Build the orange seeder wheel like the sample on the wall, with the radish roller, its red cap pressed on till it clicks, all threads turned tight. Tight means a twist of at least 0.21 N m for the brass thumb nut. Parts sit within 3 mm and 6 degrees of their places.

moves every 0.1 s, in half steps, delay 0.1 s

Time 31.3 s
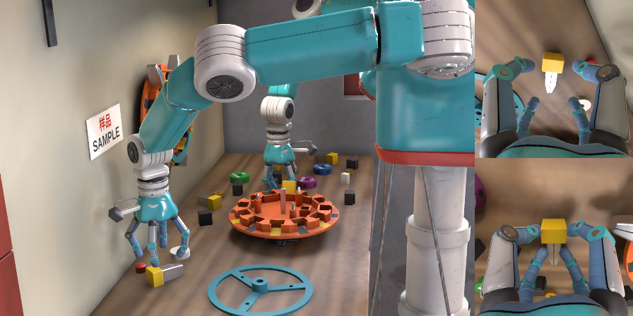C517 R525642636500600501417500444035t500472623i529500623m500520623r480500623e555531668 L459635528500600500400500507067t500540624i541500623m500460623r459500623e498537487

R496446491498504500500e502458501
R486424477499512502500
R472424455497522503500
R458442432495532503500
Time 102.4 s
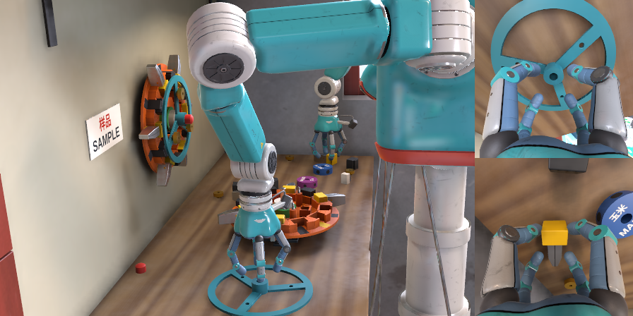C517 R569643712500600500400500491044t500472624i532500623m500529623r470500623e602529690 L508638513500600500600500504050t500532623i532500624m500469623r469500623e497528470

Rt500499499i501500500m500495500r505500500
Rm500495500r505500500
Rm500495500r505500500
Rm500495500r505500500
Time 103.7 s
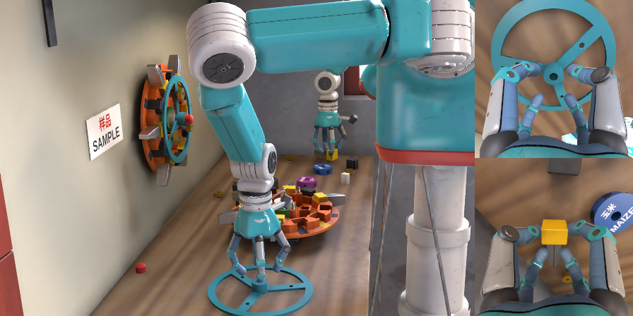C517 R568638710500600500401500488034t500473623i530500623m500521623r480500623e604526690 L508638513500600500600500504050t500532623i532500624m500469623r469500623e497528470

R484474401497442503500i485500495e503470497
R484478393497438503500
R483480389499434502500
R485480388499434504500
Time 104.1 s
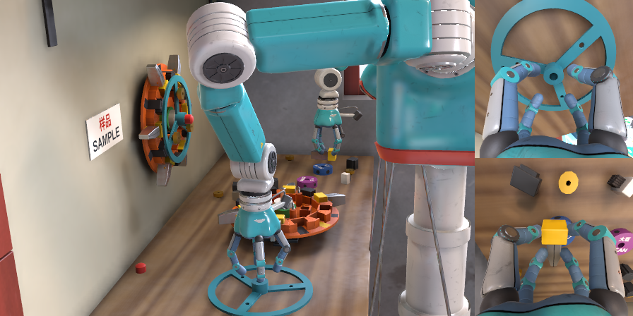C517 R564633686499600499419498441034t500473623i530500623m500521623r480500623e605519689 L508638513500600500600500504050t500532623i532500624m500469623r469500623e497528470

R483480389497434505500
R483480391497434505500
R485482390499434504500e462504497
R485482390499436504500e449506494
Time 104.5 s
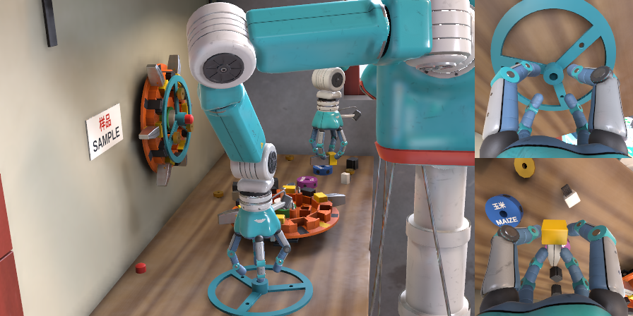C517 R561629665497600497452496413034t500473623i530500623m500521623r480500623e602519689 L508638513500600500600500504050t500532623i532500624m500469623r469500623e497528470

R483480391499436504500e440512490
R485480390499434504500e431512486
R486482392499434506500
R486482392499436506500
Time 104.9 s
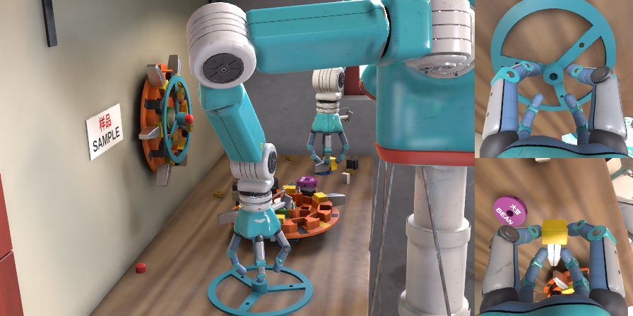C517 R557626642496600495499495400034t500473623i530500623m500521623r480500623e589521687 L508638513500600500600500504050t500532623i532500624m500469623r469500623e497529470

R483482391499436506500
R483480391501434506500
R486480392502434508500
R486482392502436508500
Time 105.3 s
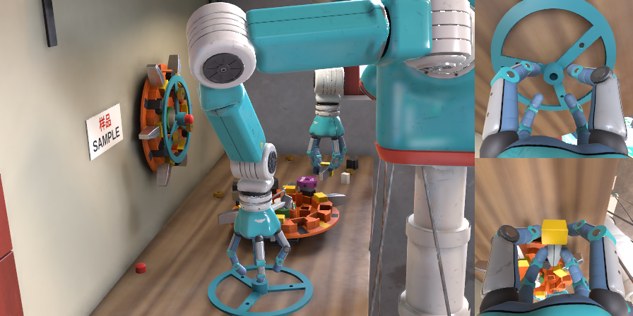C517 R553622618494600494547497412034t500473623i530500623m500521623r480500623e570525679 L508638513500600500600500504050t500532623i532500624m500469623r469500623e497528470

R486482392502436508500
R484482393502434508500
R484482393502434508500e413486390
R484482393502436508500e424478385
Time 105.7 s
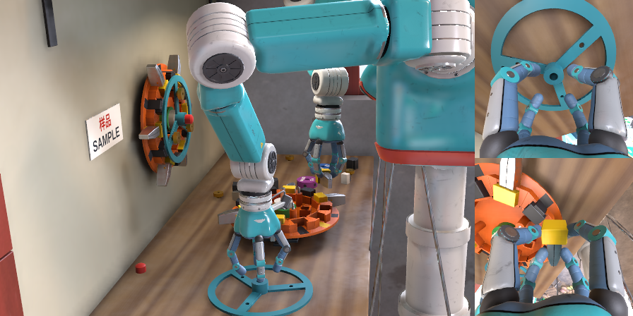C517 R549619594492599492583502444034t500473623i530500623m500521623r480500623e548527661 L508638513500600500600500504050t500532623i532500624m500469623r469500623e497528470

R484482393502436508500e439478379
R484486395502438508500e454484382
R487506413502448508500e468502405
R492528436501462506500
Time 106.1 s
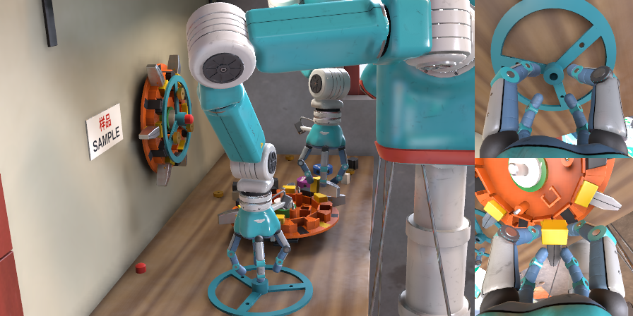C517 R545617571491599490599508488034t500473623i530500623m500521623r480500623e534522635 L508638513500600500600500504050t500532623i532500624m500469623r469500623e497528470

R496538466501478504500
R499534486500490502500
R501520498
hold
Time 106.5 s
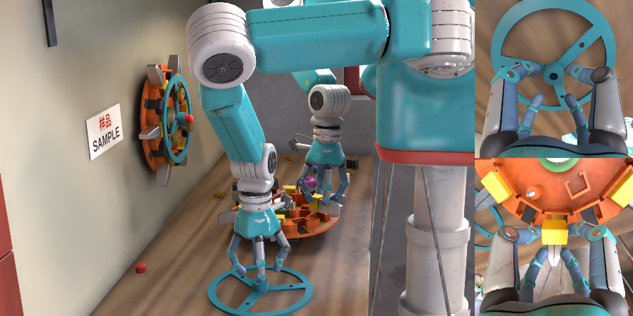C517 R544624564490599490599510503034t500473623i530500623m500521623r480500623e531527625 L508638513500600500600500504050t500532623i532500624m500469623r469500623e497528470

Rm499484492
R502496500m499484492
R502498500m499484493
R502500500503500503500m499485493
R502504500503500505500m499485493
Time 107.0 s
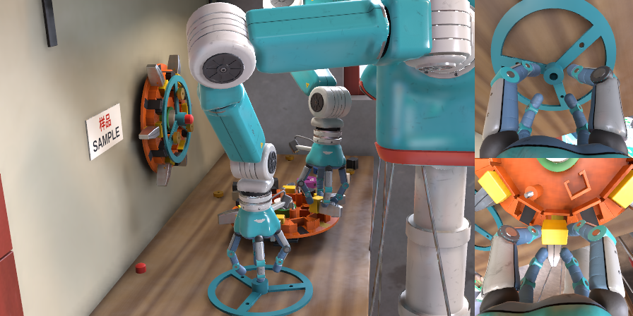C517 R544625564490599490599510503034t500473623i530500623m500520623r480500623e531528625 L508638513500600500600500504050t500532623i532500624m500469623r469500623e497528470

R501508498m499485493
R500510500500500502500m499485493
R505506505m499485493
R508504506502500500500m498485493
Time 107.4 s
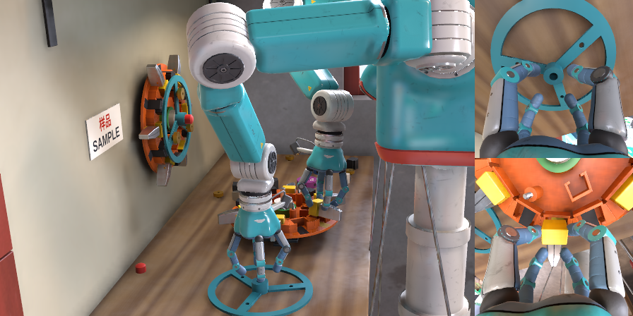C517 R544627564488599491599513503034t500473623i530500623m500520623r480500623e531530623 L508638513500600500600500504050t500532623i532500624m500469623r469500623e497528470

R500508500510500491500m498485493
R494514493517500485500m498485493
R497508495514502488500m498485493
Rm498485493
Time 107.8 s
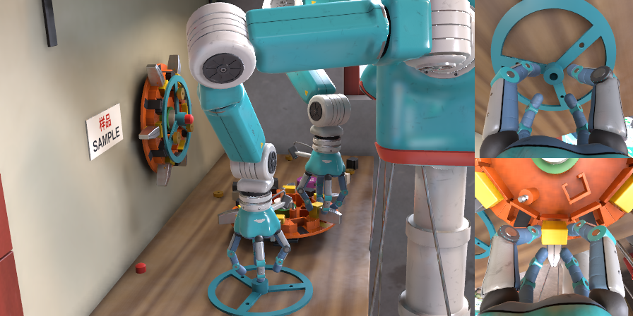C517 R544629564493600498600507504034t500473623i529500623m500520623r480500622e531530619 L508638513500600500600500504050t500532623i532500624m500469623r469500623e497528470

Rm498485493
Rm498485493
R502498500m498485493
R500504498501500498500m498485493
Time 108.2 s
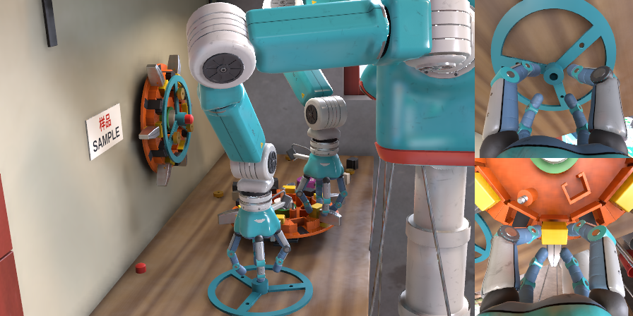C517 R544629564495600500600505503034t500473623i529500623m500520623r480500622e531530618 L508638513500600500600500504050t500532623i532500624m500469623r469500623e497528470

R500510498503500497500t500508497i489500496m498488495r511500495
R500508498t500503499i496500499m499496499r504500499
R502504500502500500500t500499500i501500500m500501500r499500500
Rt500498500i502500500m500502500r498500500
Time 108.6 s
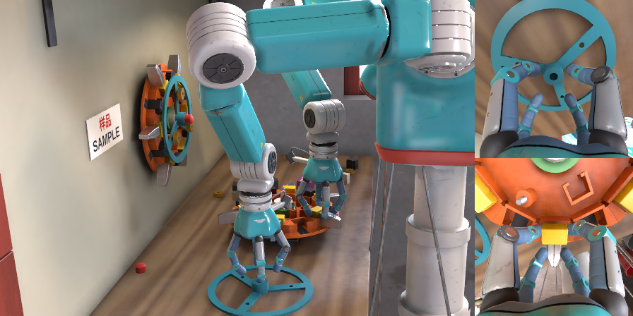C517 R544631564497600502600503503035t500472623i530500623m500521623r480500623e531531616 L508638513500600500600500504050t500532623i532500624m500469623r469500623e497528470

Rt500497500i503500500m500503500r497500500
Rt500496500i504500500m500504500r496500500
R500494500t500490500i510500500m500516500r484500500
R500480500t500492500m500514500r486500500
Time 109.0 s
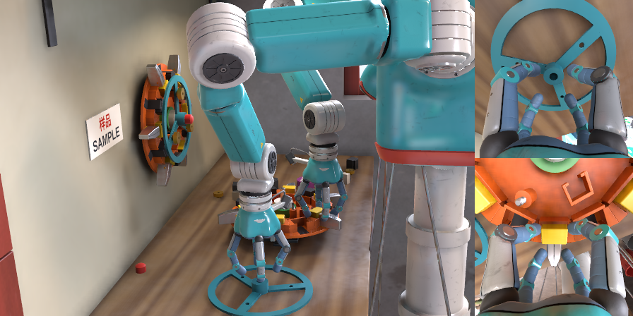C517 R544632564497600502600503503042t500468623i533500623m500524623r476500623e531532616 L508638513500600500600500504050t500532623i532500624m500469623r469500623e497528470

R503462503t500503500i499500500m500504500r495500500
R507444521500510500500t500506500i493500500
R514438542500524500500r503500500
R524462570498538500500
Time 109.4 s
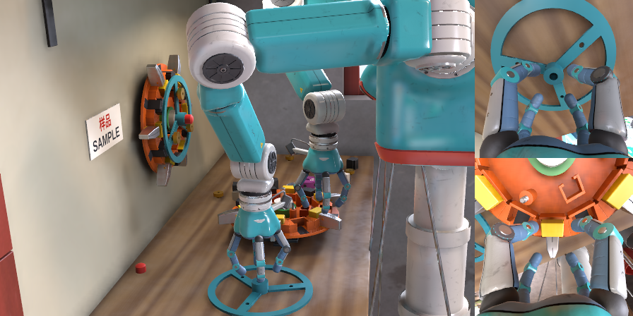C517 R545623567497600502600503498052t500467623i535500623m500533623r467500623e531523622 L508638513500600500600500504050t500532623i532500624m500469623r469500623e497528470

R529492592498550499500
R531510601498554499500
R533512601500556500500
R533512601500556500500
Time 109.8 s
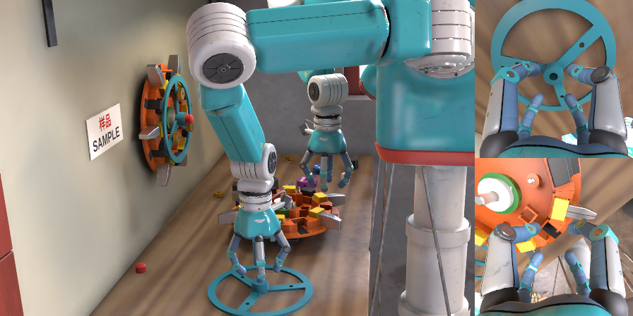C517 R549621584498600501594503467050t500468623i532500623m500532623r468500623e535524639 L508638513500600500600500504050t500532623i532500624m500469623r469500623e497529470

R533512601500556498500
R533512601498554499500
R533512601498554500500
R531512600500556500500
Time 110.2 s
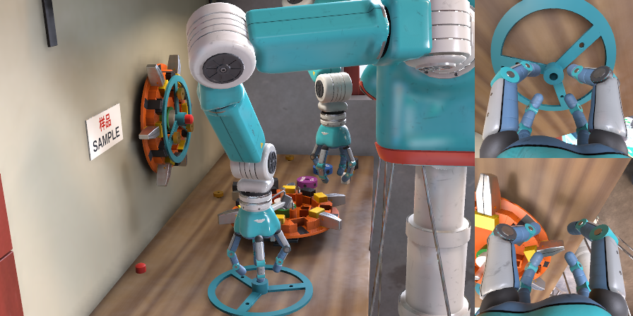C517 R556624607498600501573502431050t500468623i532500623m500532623r468500623e550527663 L508638513500600500600500504050t500532623i532500624m500469623r469500623e497528470

R531512601500556500500
R531512601500554500500
R531512601500552500500e620488559
R531510601500550498500e621486546
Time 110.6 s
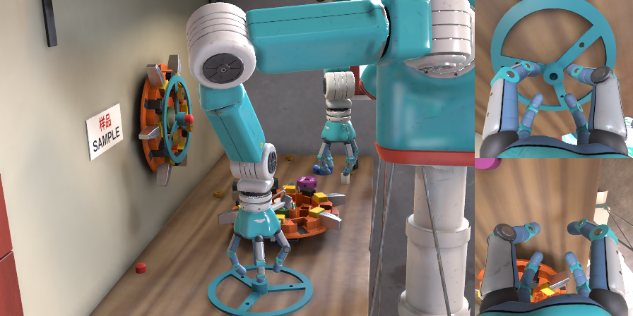C517 R564628632499600501534501406050t500468623i532500623m500532623r468500623e580525684 L508638513500600500600500504050t500532623i532500624m500469623r469500623e497528470

R531508601500550500500e620484534
R531508601500548500500e606480521
R533508601500548500500e591478510
R533506601500546500500e581478505
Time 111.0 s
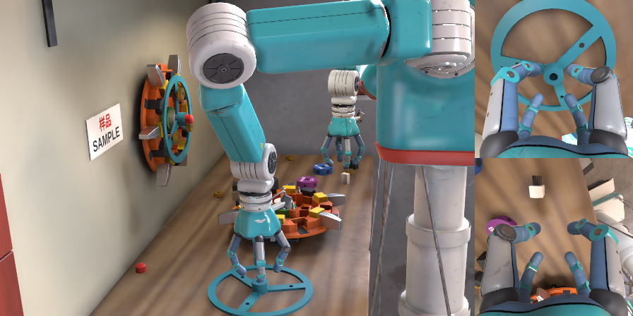C517 R570630651499600500502501400050t500468623i532500623m500532623r468500623e598522689 L508638513500600500600500504050t500532623i532500624m500469623r469500623e497529470

R534506603500544498500e568482500
R534504605500544498500e555482497
R534504603500544500500e542482496
R532504595502540500500
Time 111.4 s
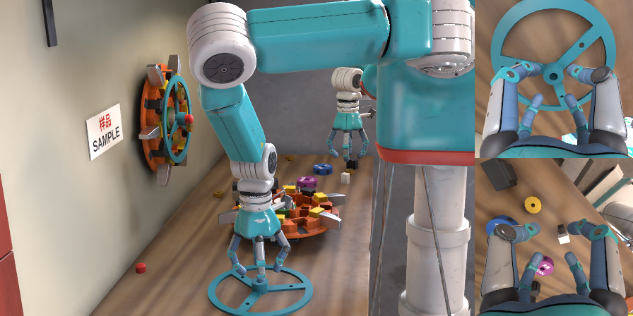C517 R578632674500600500468500405050t500468623i532500623m500532623r468500623e613517689 L508638513500600500600500504050t500532623i532500624m500469623r469500623e497529470

R529504585502536500500
R522506563500526500500
R514508540500516500500
R506506517
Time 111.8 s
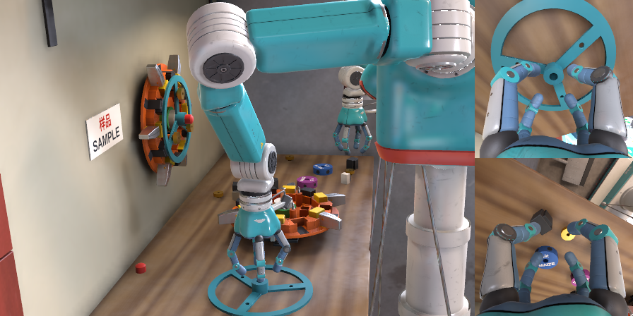C517 R584633692500600500444500417050t500468623i532500623m500532623r468500623e618516688 L508638513500600500600500504050t500532623i532500624m500469623r469500623e497528470

hold
hold
R501498498500502500500
hold
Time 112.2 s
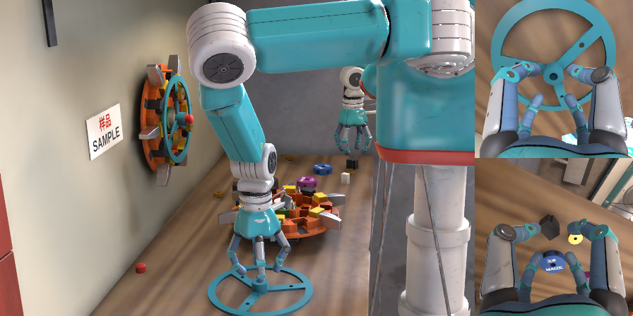C517 R584634694500600500442500419050t500468623i532500623m500532623r468500623e617516689 L508638513500600500600500504050t500532623i532500624m500469623r469500623e497528470

hold
R503504503500508500500
R506514507500516500500
R506524509500518500500
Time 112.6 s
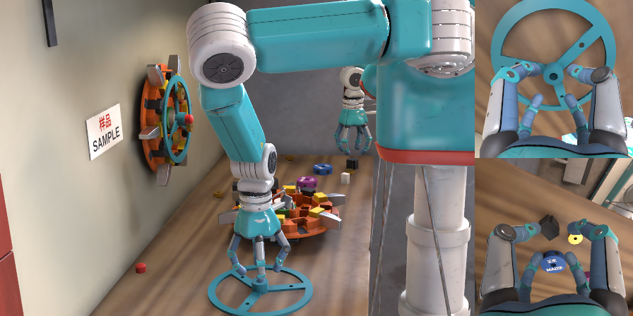C517 R584635694500600500439500420050t500468623i532500623m500532623r468500623e617517689 L508638513500600500600500504050t500532623i532500624m500469623r469500623e497528470

R504532507500516500500t500503500i496500500m500495500r504500500
R503530503t500504500i495500500r505500500
R502524500t500504500m500495500r505500500
R502512500t500504500i495500500m500495500r505500500
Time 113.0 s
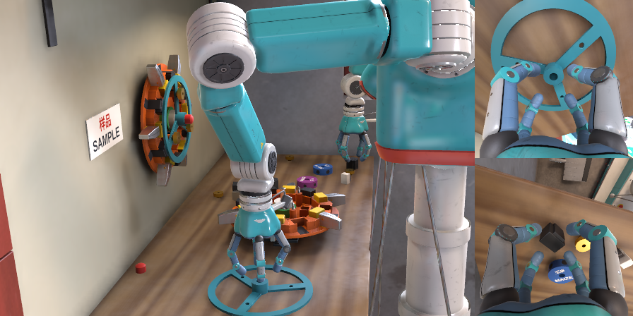C517 R585641696500600500431500427045t500470623i530500623m500529623r471500623e613521690 L508638513500600500600500504050t500532623i532500624m500469623r469500623e497528470

Rt500504500i495500500m500495500r505500500
R502498500t500504500i495500500m500495500r505500500
Rt500504500i495500500m500494500r505500500
Rt500504500i495500500m500494500r505500500
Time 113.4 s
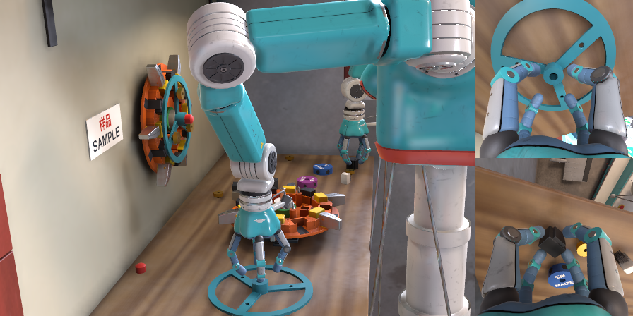C517 R585643696500600500431500427035t500475623i524500623m500523623r476500623e612522690 L508638513500600500600500504050t500532623i532500624m500469623r469500623e497528470

Rt500504500i495500500m500494500r505500500
Rt500499500i495500500m500499499r505500500
Ri495500500r501500500
Ri495500500r500500499
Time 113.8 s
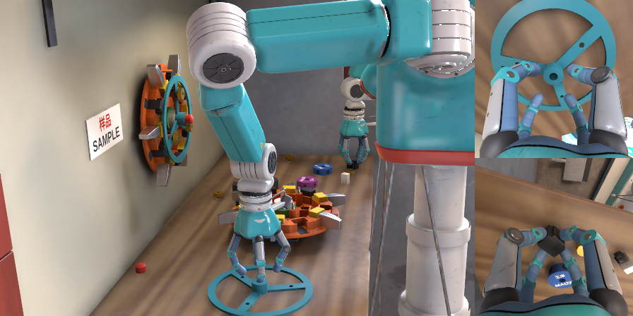C517 R585643696500600500431500427029t500477623i519500623m500520624r480500624e612522690 L508638513500600500600500504050t500532623i532500624m500469623r469500623e497528470

Rt500503499i496500498m500494498r505500498
Rt500508497i491500495m500488495r512500495
Rt500509497i489500494m500486495r515500494
R502496500
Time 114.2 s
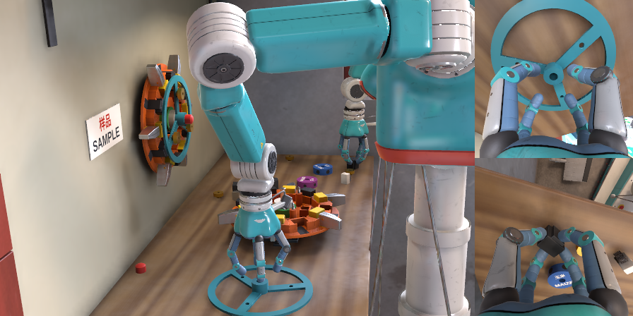C517 R585643695500600500431500427028t500478623i517500623m500519623r481500623e612522690 L508638513500600500600500504050t500532623i532500624m500469623r469500623e497528470

R501480498
R502462491
R494454467502496500500
R482456436502490500500
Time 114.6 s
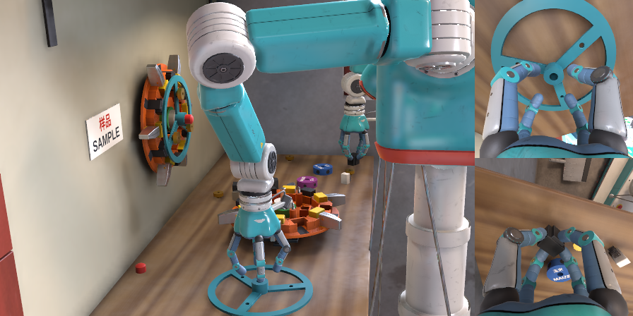C517 R585637692500600500432500426027t500478623i517500623m500519623r481500623e616518689 L508638513500600500600500504050t500532623i532500624m500469623r469500623e497528470

R472468412504486499500
R467480399504484499500
R463484394504482499500
R466486395503482497500
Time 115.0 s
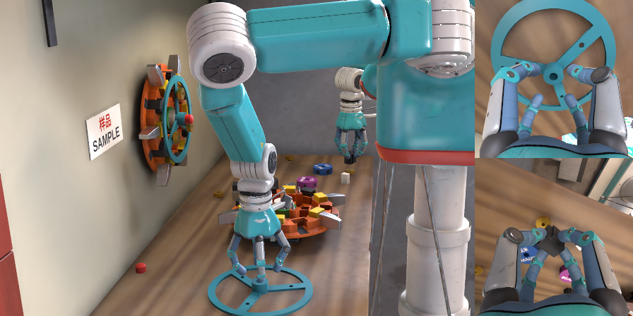C517 R578632672501600504442504419027t500478623i516500623m500519623r481500623e613518689 L508638513500600500600500504050t500532623i532500624m500469623r469500623e497528470

R466486395501484498500
R466484395502484500500
R466484397504484499500
R468484397504484499500e404540485
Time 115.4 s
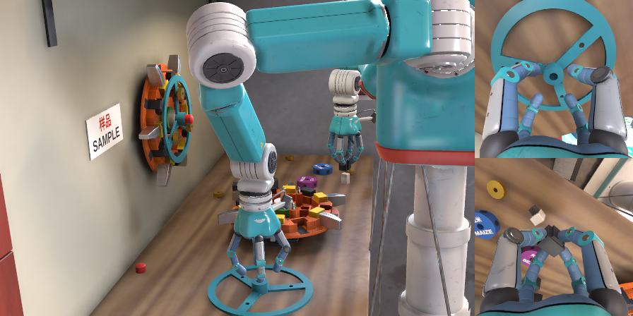C517 R571630652501600506451506413027t500478623i516500623m500519623r481500623e603524690 L508638513500600500600500504050t500532623i532500624m500469623r469500623e497528470

R468482395501486498500e397544476
R468482397501486498500m501487494e395544466
R470482396503488497500e388544454
R470480396504488499500
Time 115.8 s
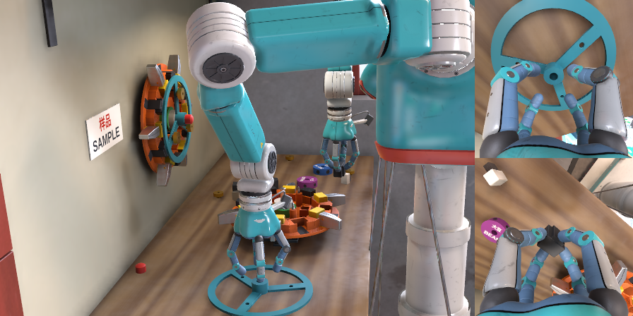C517 R563626627502600509461509408027t500478623i517500623m500519623r481500623e575535682 L508638513500600500600500504050t500532623i532500624m500469623r469500623e497529470

R470480396502488500500
R470478396501490498500
R470478396501490498500
R470478396502490500500
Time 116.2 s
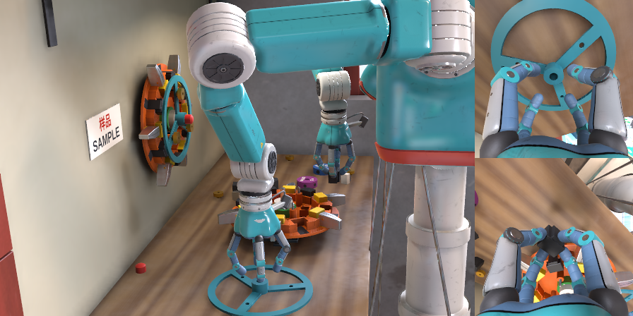C517 R557622607503599511468511406027t500478623i517500623m500519623r481500623e559541670 L508638513500600500600500504050t500532623i532500624m500469623r469500623e497528470

R470478396502490500500t500508497i490500496m501487494
R471480398502492500500m501487494e433504397
R474496410502492500500m501487494e450510407
R480512427502492500500m501487494
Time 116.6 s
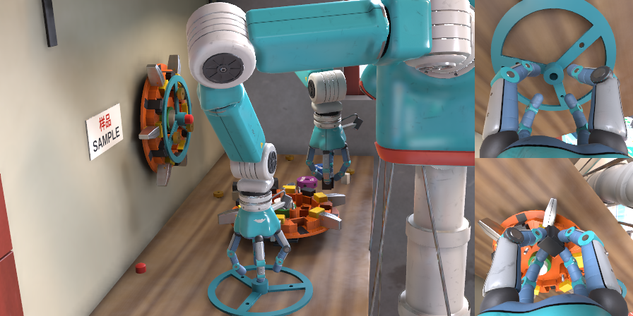C517 R550618585503599513475513404027t500478623i517500623m500519623r481500623e542544649 L508638513500600500600500504050t500532623i532500624m500469623r469500623e497528470

R488526458m502487494
R494530485m502487494
R500520498m502487494
Rm502487494
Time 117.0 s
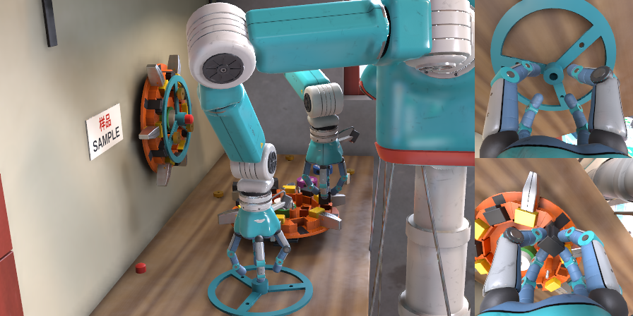C517 R548624577503599513478514404027t500478623i517500623m500519623r481500623e538549638 L508638513500600500600500504050t500532623i532500624m500469623r469500623e497529470

Rm502487494
Rm502487494
R502498500m502487494
R504502499500502500500m502487494
R506506499500504502500i491500496m502487494
R506508499m502487494
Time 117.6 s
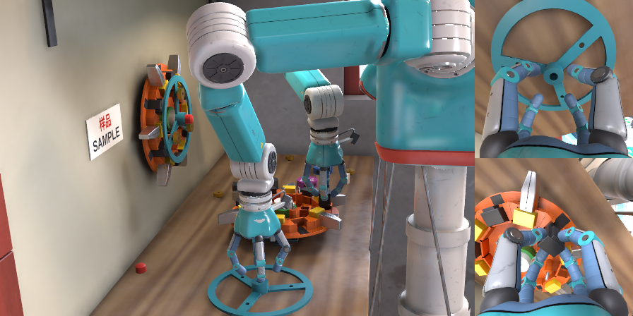C517 R548625577503599513477513404027t500478623i517500623m500519623r481500623e538550638 L508638513500600500600500504050t500532623i532500624m500469623r469500623e497528470

R504510499m502487494
R499506494m502487494
R498504492498500500500m502487494
R502506500488500503500m502487494
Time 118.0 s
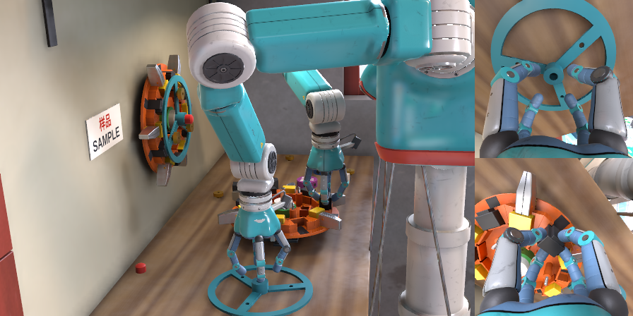C517 R548627576502599513476513404027t500478623i517500623m500519623r481500623e539552637 L508638513500600500600500504050t500532623i532500624m500469623r469500623e497528470

R504510507479500505500t500509496i490500495m502486493
R505508505483500504500t500510496i488500494m503484492r516500493
Rt500511495i487500493m503483491r517500491
R502498500t500508497i491500496m502487494r513500495
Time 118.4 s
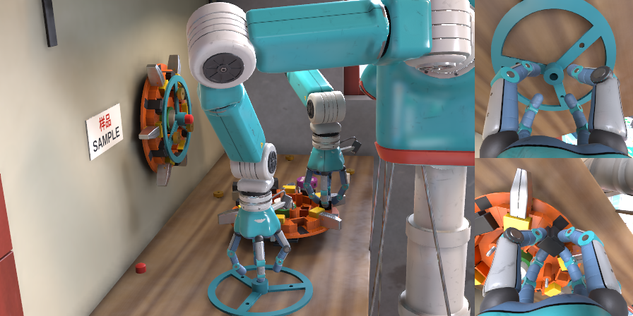C517 R548629577500600503475503403027t500478623i516500623m500519623r481500623e542553643 L508638513500600500600500504050t500532623i532500624m500469623r469500623e497528470

Rt500509497i490500496m503486493r514500494
R502498500t500510496i488500495m503484492r516500493
R502506500496500501500t500508497i491500496m503487494r513500494
R504512501494500501500t500506498i493500497m502490496r510500496
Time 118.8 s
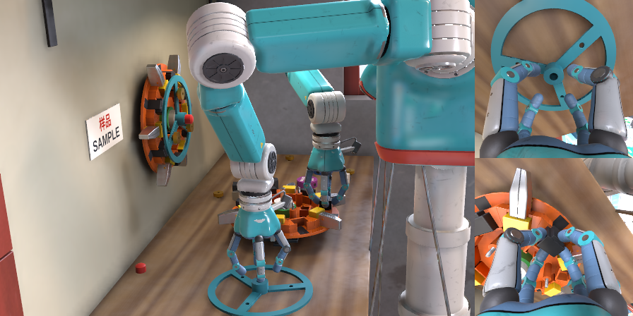C517 R548629577499600503475503403027t500478623i517500623m500518623r481500623e542553644 L508638513500600500600500504050t500532623i532500624m500469623r469500623e497528470

R504508501t500502499i498500499m501497499r503500499
R502502500t500499500i501500500m500501500r499500500
Rt500498500i502500500m500502500r498500500
Rt500497500i503500500m500503500r497500500
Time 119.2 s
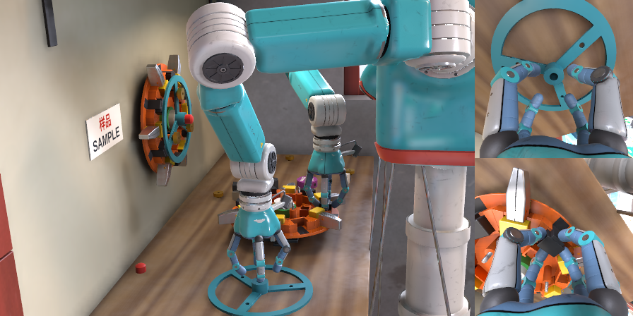C517 R548631577499600500475500403029t500477623i518500623m500520623r480500624e543555645 L508638513500600500600500504050t500532623i532500624m500469623r469500623e497528470

R502498500t500497500i503500500
R502496500t500498500i504500500m500503500r497500500
R502482500t500501500i505500500m500503500r497500500
R503464503t500499500i507500500m500505500r495500500
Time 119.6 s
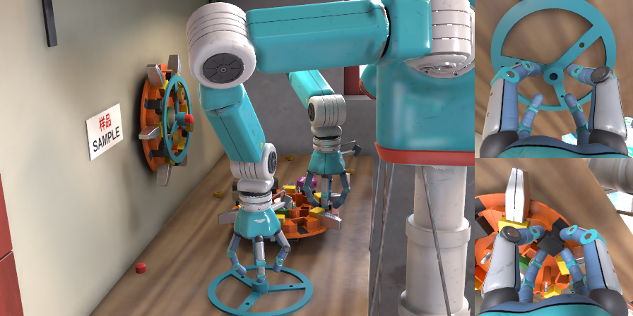C517 R548631577499600500475500403035t500474623i521500623m500523623r477500624e543555645 L508638513500600500600500504050t500532623i532500624m500469623r469500623e497528470

R508456525500498500500
R515458552500494500500t500498500
R524478579500492500500
R531500593500490498500
